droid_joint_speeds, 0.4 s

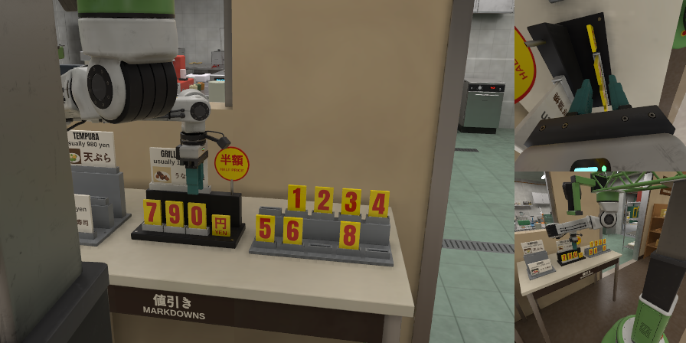R joints -54 79 101 121 105 86 28, 789 4 158, 0 0 -100, -99 11 0, 32. Torso joints 537. Base. Camera -403 -253 575, 95 7 -29, 8 -100 1

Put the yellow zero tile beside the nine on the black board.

[-0.18, 0.16, -0.42, 0.47, -0.37, 0.31, -0.23, 0.36, -0.007, 0.000, 0.000, 0.000]
